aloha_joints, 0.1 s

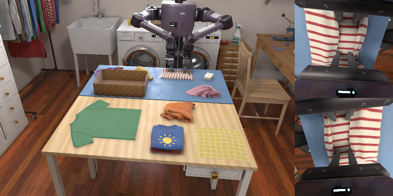R joints 93 20 -115 107 -61 -8 84, 406 -29 15, 7 8 -99, 100 0 7, 25. L joints 93 29 -116 111 -61 -9 79, 407 76 15, 7 -8 -99, -100 0 -7, 25. Torso joints 706. Base. Camera 2268 -43 870, -85 -8 -51, -10 99 0
[1.631, 0.508, -2.021, 1.938, -1.069, -0.157, 1.386, 0.22, 1.622, 0.357, -2.002, 1.863, -1.069, -0.131, 1.467, 0.23, 0.706, 0.000, 0.000, 0.000]

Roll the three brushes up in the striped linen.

[1.627, 0.506, -2.023, 1.926, -1.065, -0.155, 1.376, 0.26, 1.621, 0.350, -2.004, 1.854, -1.070, -0.136, 1.465, 0.26, 0.705, 0.000, 0.000, 0.000]
